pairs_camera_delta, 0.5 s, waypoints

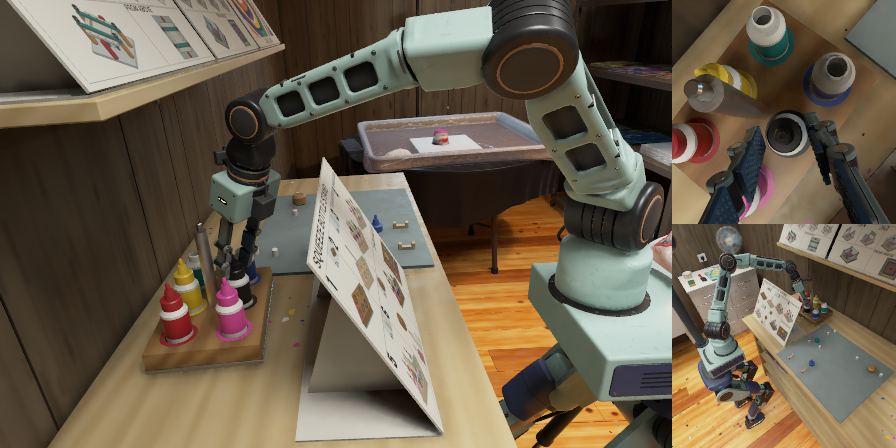R -179 66 794, -24 78 58, 57 -37 73, 42. Base. Camera 1342, -7 -91 -40

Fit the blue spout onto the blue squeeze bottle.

position x=+26 y=-72 z=+15 rotation rx=-2.0 ry=-0.1 rz=-1.4 grip=+6 | base forward=+0 left=+0 turn_left=+0.0
